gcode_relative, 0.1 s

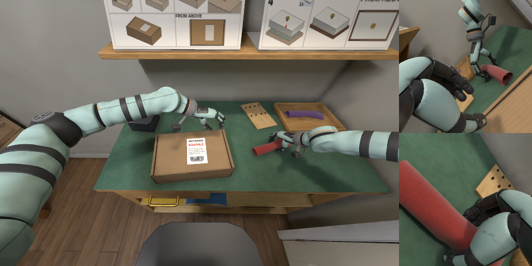R 489 -351 20, 2 1 -100, 94 35 2, 36, tips 13 15 105, 18 64 105, 3 64 105. L 496 -62 144, 2 -39 -92, -3 92 -39, 29, tips 12 -19 104, 18 -60 105, 3 -60 105. Base. Head 0 43. Camera 153 -1 540, 62 0 -79, 0 -100 0

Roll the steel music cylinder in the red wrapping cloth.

T1 G91 G1 X0.0 Y0.0 Z0.0 A0.0 B0.0 C0.0 S34.5
T1 M100 (thumb) 0.2 2.1 0.0
T1 M100 (index) 0.0 -1.1 0.0
T1 M100 (middle) 0.0 -2.1 0.0
T2 G91 G1 X0.0 Y0.0 Z0.0 A0.0 B0.0 C0.0 S28.8
